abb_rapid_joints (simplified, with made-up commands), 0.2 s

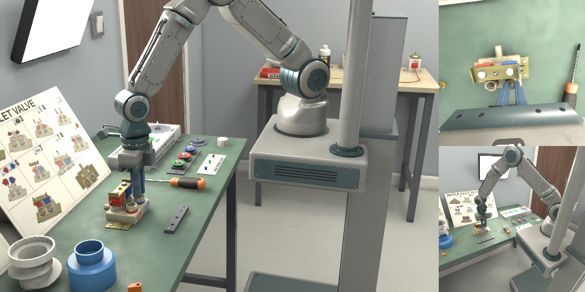R joints -43 43 3 103 -4 35 46, 420 368 61, 0 0 -100, 4 -100 0, 12. Torso joints 547. Base. Camera -77 1350 603, 26 -90 -36, -96 -28 0
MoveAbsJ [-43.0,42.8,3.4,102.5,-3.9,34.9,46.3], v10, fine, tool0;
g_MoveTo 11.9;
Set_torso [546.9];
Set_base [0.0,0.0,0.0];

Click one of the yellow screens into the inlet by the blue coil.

MoveAbsJ [-43.1,44.1,3.4,102.2,-3.9,34.0,46.3], v30, fine, tool0;
g_MoveTo 0.0;
